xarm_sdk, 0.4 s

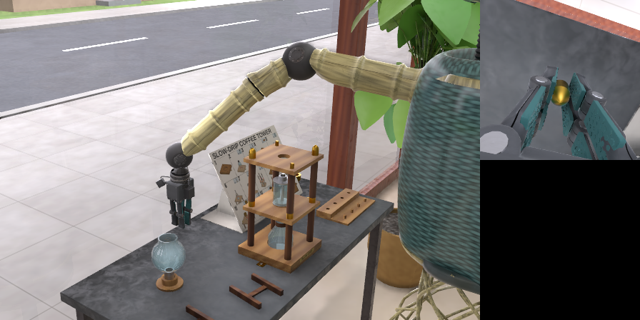R 892 35 80, 1 -1 -100, -7 -100 1, 18. Base. Camera -118 1305 919, 49 -79 -36, -85 -53 1
arm.set_servo_cartesian([891.7, 35.5, 79.5, 179.7, -0.4, -4.1])
arm.set_gripper_position(135)
base.move(0.0, 0.0, 0.0)

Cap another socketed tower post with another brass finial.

arm.set_servo_cartesian([824.4, 63.7, 152.2, 179.6, 0.2, -4.1])
arm.set_gripper_position(0)
base.move(-0.1, 0.0, 0.0)
